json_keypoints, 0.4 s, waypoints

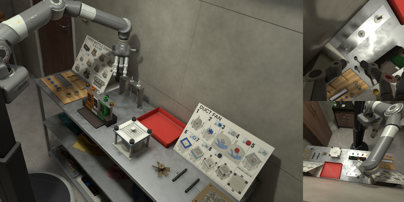R 599 -448 231, -1 1 -100, -99 -11 1, 33, tips 0 -29 176, 30 124 157, 0 27 178, -30 125 157. Base. Camera -779 -708 978, 82 2 -57, 11 -99 13
{"arm": {"points": [600.3, -448.3, 351.0, 625.1, -444.6, 230.6, 572.1, -450.4, 231.3], "thumb": [0.0, -29.5, 175.8], "index": [30.3, 124.5, 156.9], "middle": [0.0, 27.2, 178.4], "ring": [-30.3, 124.6, 157.0]}, "base": [0.0, 0.0, 0.000]}

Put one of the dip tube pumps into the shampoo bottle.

{"arm": {"points": [619.0, -475.3, 351.0, 646.3, -476.8, 231.2, 593.5, -473.7, 230.8], "thumb": [0.0, -29.6, 175.8], "index": [30.3, 124.2, 157.5], "middle": [0.0, 27.1, 178.4], "ring": [-30.3, 125.0, 157.2]}, "base": [0.0, -0.1, 0.000]}
